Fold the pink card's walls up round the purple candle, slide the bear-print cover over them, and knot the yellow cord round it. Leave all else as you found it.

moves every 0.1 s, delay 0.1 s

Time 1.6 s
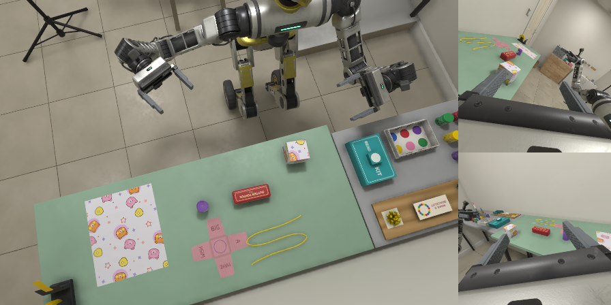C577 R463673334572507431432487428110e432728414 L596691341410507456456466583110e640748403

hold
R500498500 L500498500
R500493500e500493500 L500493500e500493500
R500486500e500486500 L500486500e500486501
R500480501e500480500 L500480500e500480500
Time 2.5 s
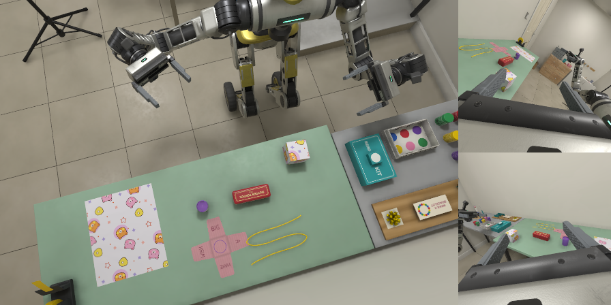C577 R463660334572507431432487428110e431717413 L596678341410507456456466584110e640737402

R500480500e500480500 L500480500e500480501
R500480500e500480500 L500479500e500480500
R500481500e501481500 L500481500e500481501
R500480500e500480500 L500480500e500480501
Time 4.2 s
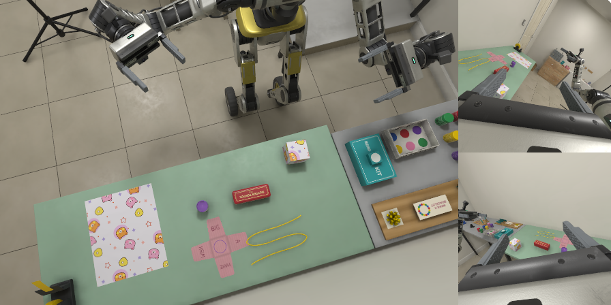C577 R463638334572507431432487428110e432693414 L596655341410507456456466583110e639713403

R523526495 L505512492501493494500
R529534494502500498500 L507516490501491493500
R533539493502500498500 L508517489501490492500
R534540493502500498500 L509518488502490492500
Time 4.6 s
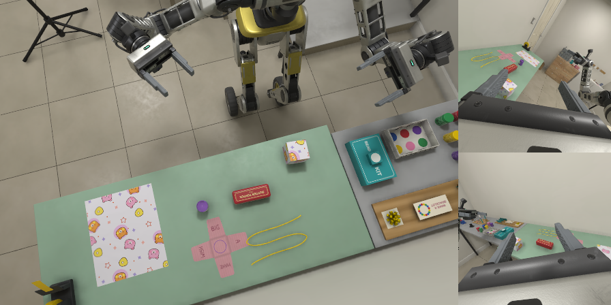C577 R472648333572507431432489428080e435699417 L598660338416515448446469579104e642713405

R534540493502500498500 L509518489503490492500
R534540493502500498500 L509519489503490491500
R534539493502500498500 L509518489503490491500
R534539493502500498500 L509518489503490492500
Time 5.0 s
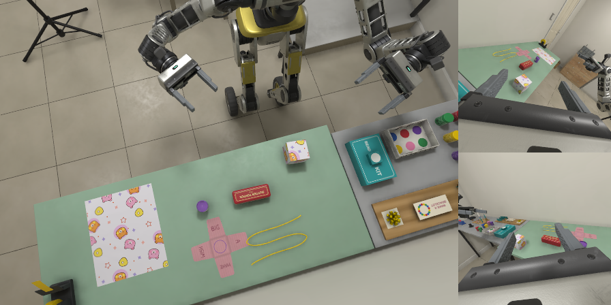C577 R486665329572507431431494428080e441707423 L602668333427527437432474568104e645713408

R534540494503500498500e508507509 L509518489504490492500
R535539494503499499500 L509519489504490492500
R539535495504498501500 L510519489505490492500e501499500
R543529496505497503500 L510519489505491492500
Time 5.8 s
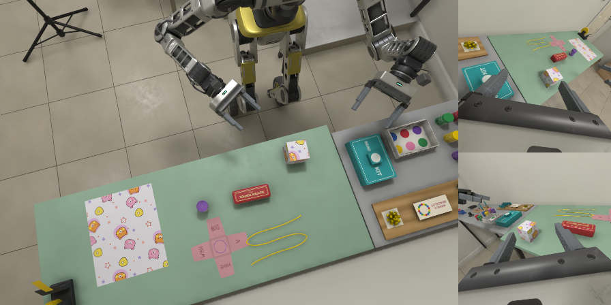C577 R525693326576523440438499421080e444709409 L611685323458552425410486541104e647711409

R551511500510493513500e558536446 L510519490506491493500
R552511500510493513500e574535449 L511520490507490494500
R552511502509492513500e575523454 L510519490508490494500
R551510502508491514500e570510459 L510519490508491494500
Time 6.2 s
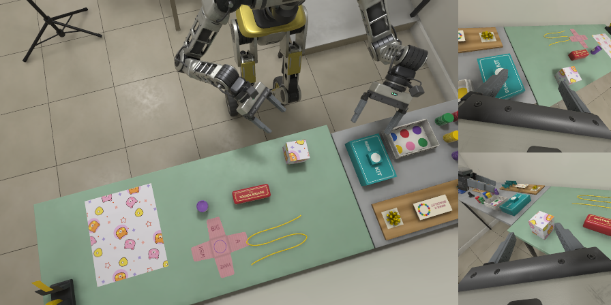C577 R544698326576542451446500416080e464721393 L615693319472561426405491528104e647711407

R551510502507492515500e569502466 L510519491508491495500
R551511502507492514500e570497474 L510520491508491495500
R550511502507492514500e563491478 L510519491508491496500
R548510502507492514500 L509518492508492496500
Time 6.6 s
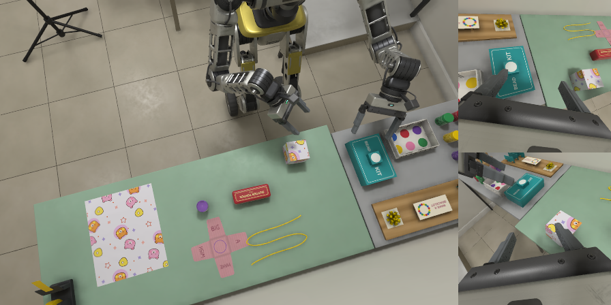C577 R566702327570562466457499410080e494723379 L619701315487572431401496514104e646709404

R540507502505494511500 L507514493506493497500
R528506502504496508500 L505511495505495498500e501495495
R514503501502498504500 L503505498503497499500e503495498
R505501500
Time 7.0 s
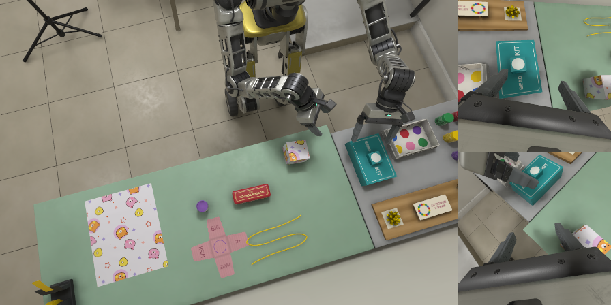C577 R583706328561576477466499406080e510716371 L622707312497578438400500504104e645707401

L500500500
hold
hold
hold
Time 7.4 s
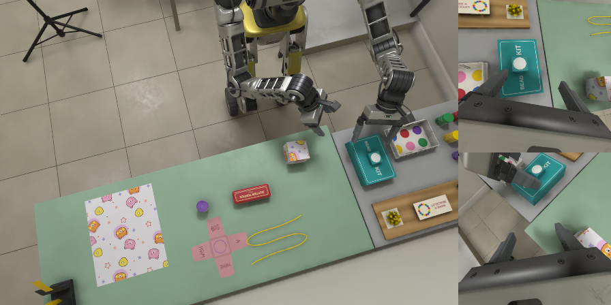C577 R585706328560577478466500406080e511716370 L623708312498579439400500503104e645706400

Le507496501
L499500500e517487502
Le524479503
Le525476503
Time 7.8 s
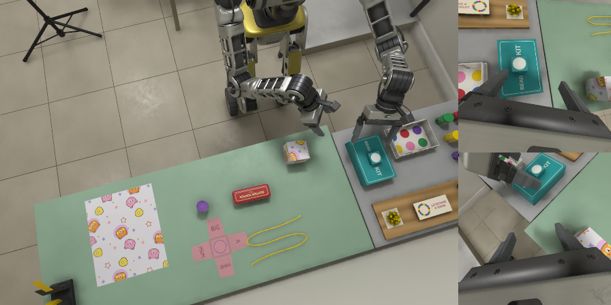C577 R585706328560577478466500406080e511716370 L622708312498579439400500503104e651701401

Le524475503
Le521474502
Le519473502
Le517473502
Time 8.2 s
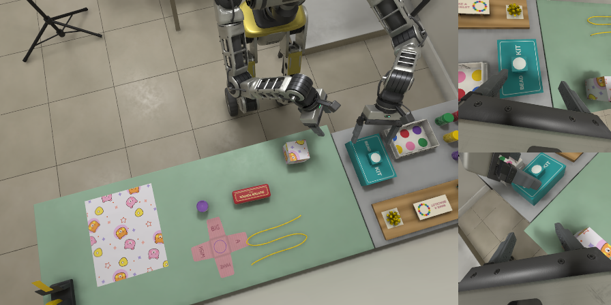C577 R585706328560577478466500406080e511716370 L622708312498579439400500503104e658693402

Le513476502
hold
L500500500
hold
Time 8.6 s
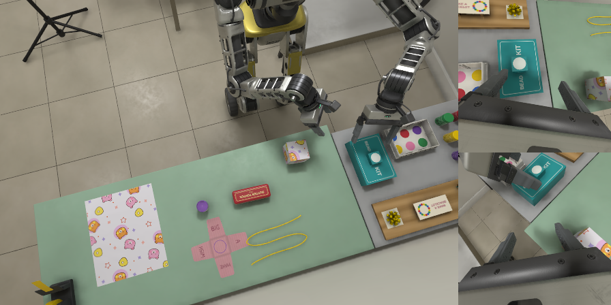C577 R585706328561577478466500406080e511715370 L622708312498579439400500503104e664684403

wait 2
B500500499
B500500493
B500500484
B500500474
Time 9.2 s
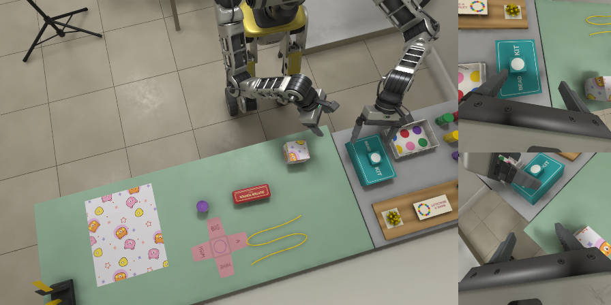C577 R583706328560577477465500406080e511716371 L621708311497579439400500504104e663684402

R499500500 L499500499 B500500465
B500500456
R499500500 B500500449
B500500441
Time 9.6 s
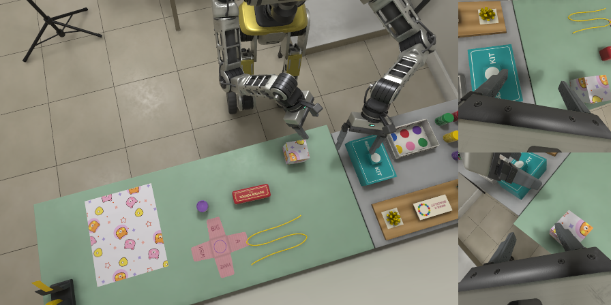C577 R567706325557577470453500412080e501716377 L602708303489579440402500517104e656684386

L499500500 B500500435
R499500500 B500500429
B500500425
B500500421
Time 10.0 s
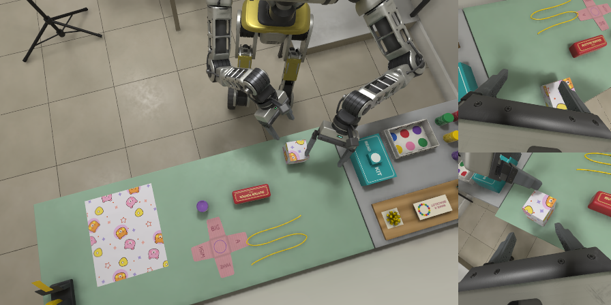C577 R546706323550577460438500421080e491716385 L576708296479579443406500535104e646684371

B500500419
B500500418
B500500418
B500500419
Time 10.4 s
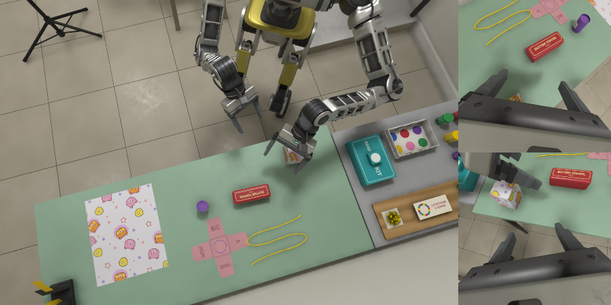C577 R513706329538577448419500441080e477716405 L535708294464579450419500559104e620684345

B500500421
B500500424
B500500428
B500500434
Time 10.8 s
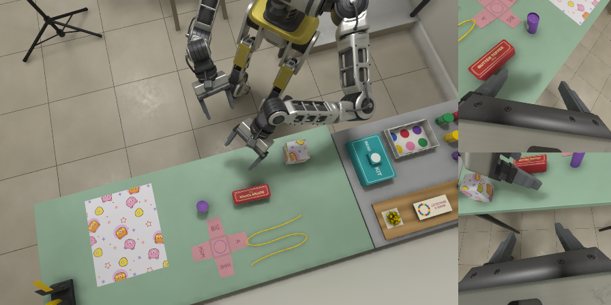C577 R491706339526577441409500459080e471716419 L505708300455579459433500574104e602684334

B500500441
B500500448
B500500455
R501500499 B500500464
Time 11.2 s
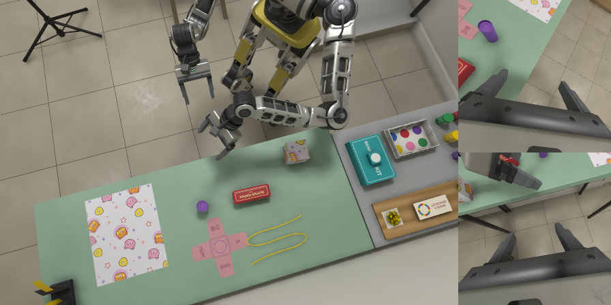C577 R474706350516577438403500475080e468716433 L482708310448579467446500584104e581684327

L501500499 B500500473
B500500483
L502500499 B500500492
B505500498
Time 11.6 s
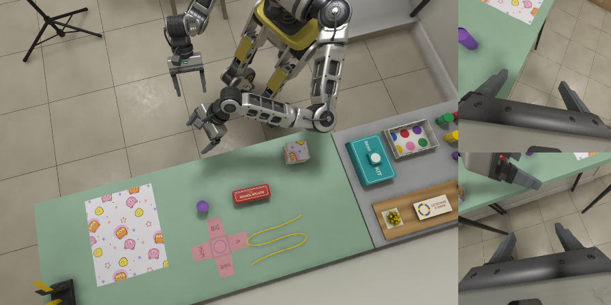C577 R468706356511577437402500482080e467716440 L472708315446579471452500588104e571684324

B514500500
R500501499 B526500500
B538500500
B548500499
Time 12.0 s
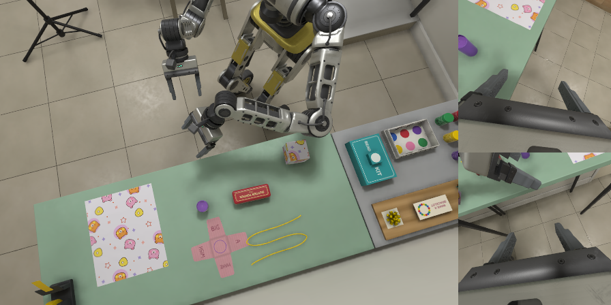C577 R462706351511577437402499482080e463716437 L467708310446579471452500588104e567684321

B556500499
B561500499
L499500500 B565500499
B566500499
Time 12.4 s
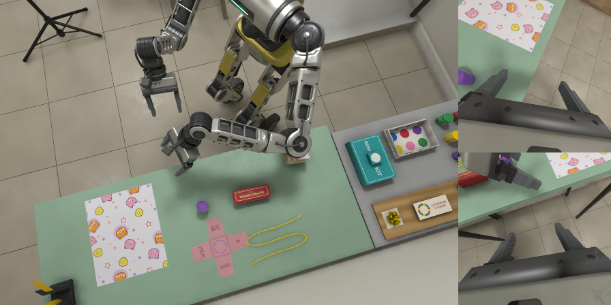C577 R444706334511577437402500482080e447716421 L449708293446579471453500588104e550684305

B566500499
B562500499
B557500499
B549500500
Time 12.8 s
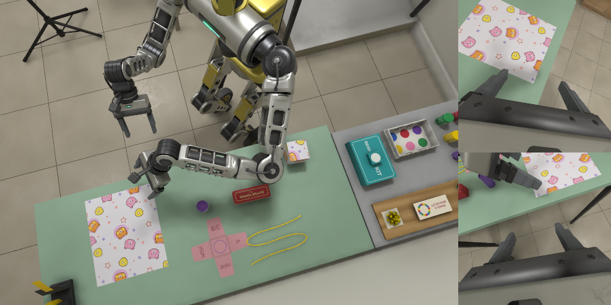C577 R422706313511577437402500483080e422716398 L426708272446579471453500588104e525684281

B540500500
B530500500
B519500499
B507500501
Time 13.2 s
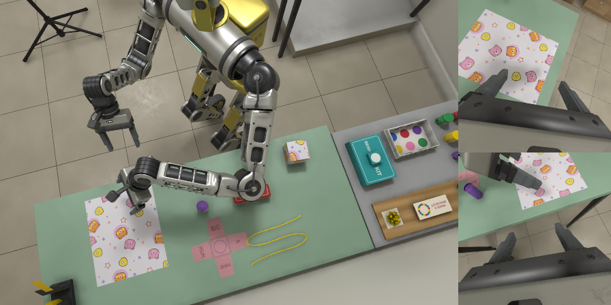C577 R412706304511577437402500483080e413716390 L416708263446579471453500588104e516684273

B500500508
B498500521
R500500499 L501500499 B500500535
B501500548
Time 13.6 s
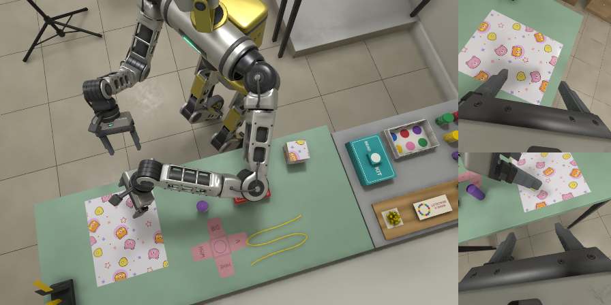C577 R415706301514577437402500479080e412716386 L421708260447579469450500586104e518684273

R501500499 L501500499 B501500558
B500500566
L501500500 B500500572
L501500500 B500500576
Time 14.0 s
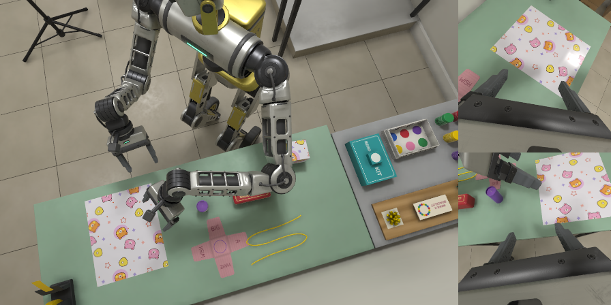C577 R433706288524577441408500462080e414716373 L446708249453579460435500576104e538684278

B500500576
B500500573
B500500567
B500500559
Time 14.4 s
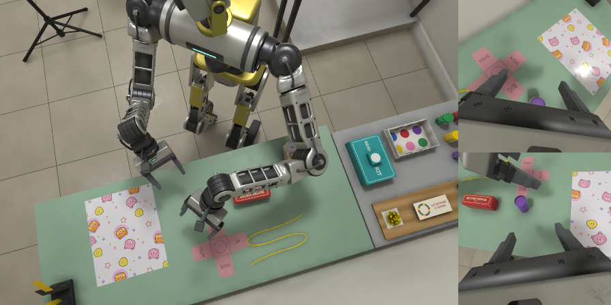C577 R457706277537577447418500442080e420716355 L479708242463579451420500560104e562684291

B500500549
L499500500 B500500537
B500500524
R499500500 L498500500
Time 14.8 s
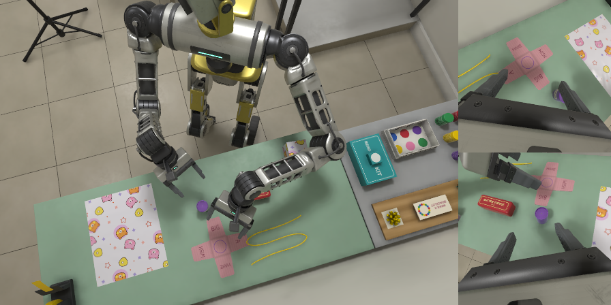C577 R473706273544577453427500432080e426716344 L499708241470579446412500548104e576684302

R498500500 L498500500
hold
hold
hold
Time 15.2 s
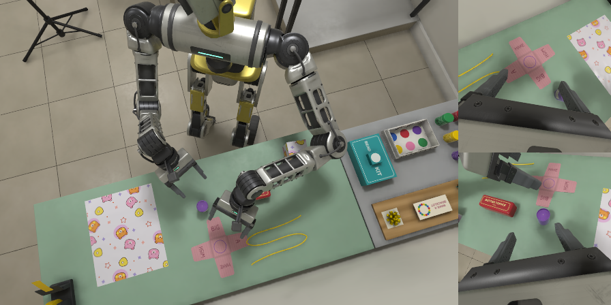C577 R473706273544577453427500431080e427716343 L500708241471579446412500548104e577684303

R500507490 L497509491
R499516480 L494518482
R501525473e510501499 L491526475
R505529473e517503501 L490529472
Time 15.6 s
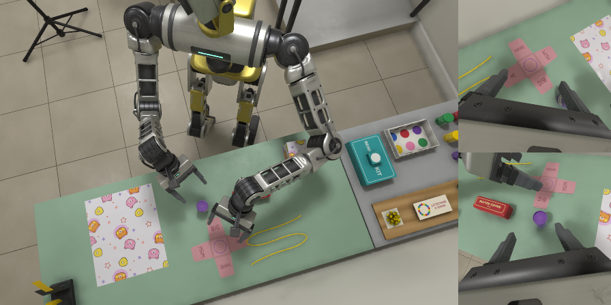C577 R473710267544577453428500431080e427715343 L498713236471579446412500548104e575686303

R509530479 L490531470
R510527485 L491530471
R510523489 L492526478
R510520490 L495521486
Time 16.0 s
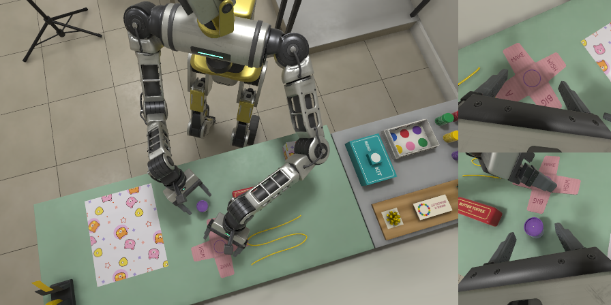C577 R477722259544577453428500431080e433716344 L494726224471579446412500548104e566689300

R509518490 L498518493
R508516491 L499515498
R505510495 L500509500
hold
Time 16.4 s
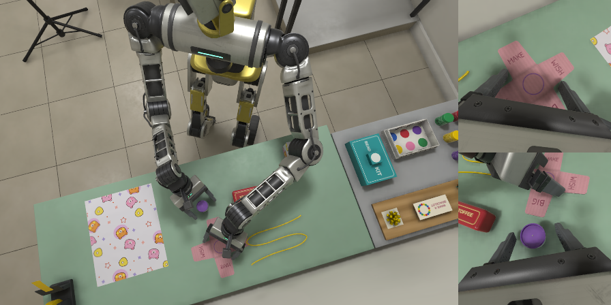C577 R481730255544577453428500431080e436716344 L493733221471579446412500548104e561691300

R500500500
R500500500500500500464 L501501500500500500482
hold
L500501500
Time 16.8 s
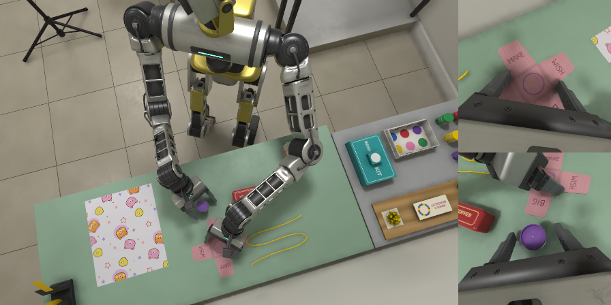C577 R481730255544577453428500431064e436717344 L493733221471579446412500548087e562691300

hold
hold
hold
R500500500500500500494
hold
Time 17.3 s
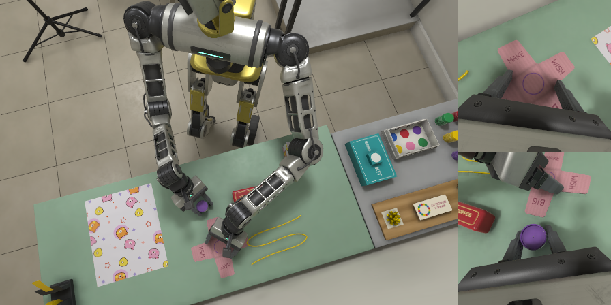C577 R481730255544577453428500431044e436717344 L493733221471579446412500548087e562691301

R500500500500500500494
hold
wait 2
R498489499500498500500
R495479497500495500500 L499501501500501500500
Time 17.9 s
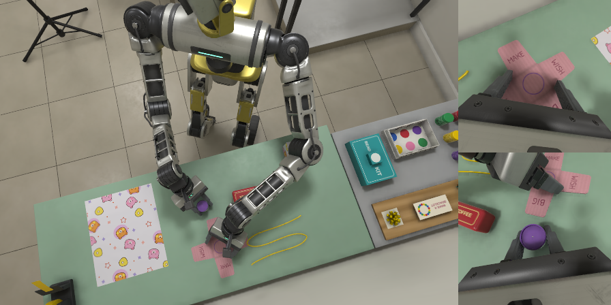C577 R481730255544577453428500431040e436717344 L493733221471579446412500548087e562691301

R485479491500490500500 L494501507500504500500
R475487486501486500500 L489501515500508500500
R468491484501484500500 L483501523500513500500
R467492484500485500500 L479501528500516500500
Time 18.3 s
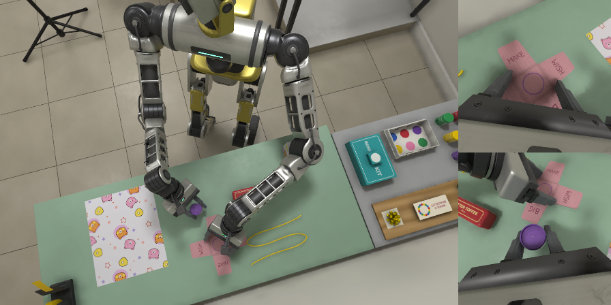C577 R475723251550577460438500422040e432710337 L491733224467579447415500553087e563692301

R473493486499487499500 L477501530500517500500
R480495490499491500500 L477501530500517500500
R490497495500495500500 L477501531501517500500
R496499498 L478501530501517499500
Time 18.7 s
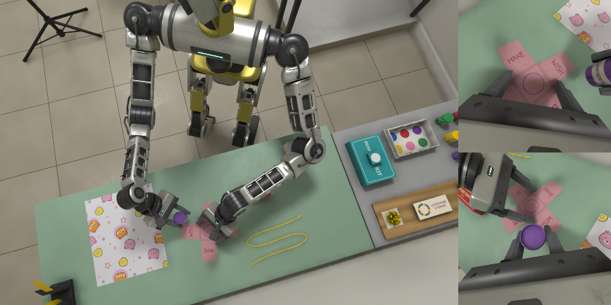C577 R463720246557576470454500411040e426701330 L482733236456578456430500571087e565693302

L481501526500514500500
L486499520500511500507
L494491511500508500500
L501482502500507500500
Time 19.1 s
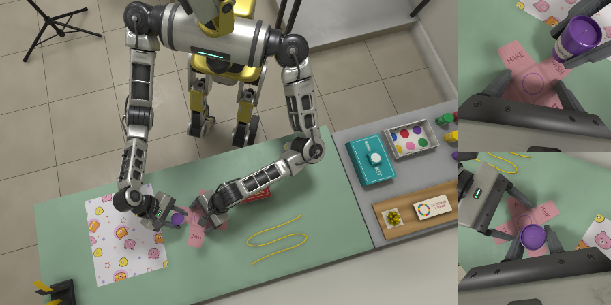C577 R462720245558576471455500411040e426699330 L474733247448579467446500584094e564694302

L509482497500510499500
L514490496500515499500
L517495496500518499500
R502500501500499500500 L518497496501519499500
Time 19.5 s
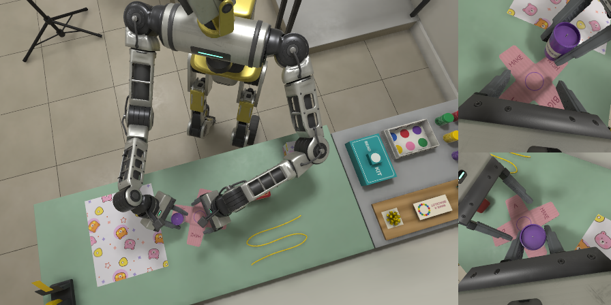C577 R462720245558576471455500411040e426699330 L477727247444579475460501592094e567690301

R510502502500495500500 L518496496500519498500
R520504503500490500500 L518497496500519498500
R529505505500486500500 L519497497500519499500
R532506506500485500500 L518497497500519499500
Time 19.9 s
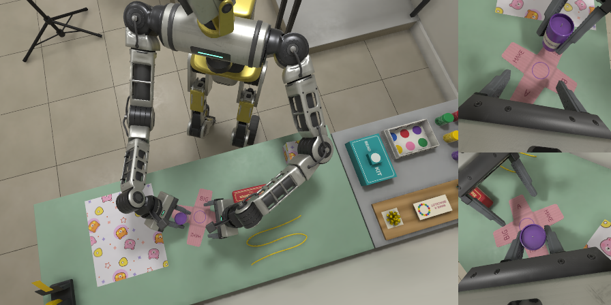C577 R467721246560576475462500408040e428698329 L485726245442581492487500599094e568687300

R526513504500489500500 L518497496500519499500
R516519502 L517497497500518499500
R506518501500499500500 L514497497500514499500
R502512501 L511498498500510499500
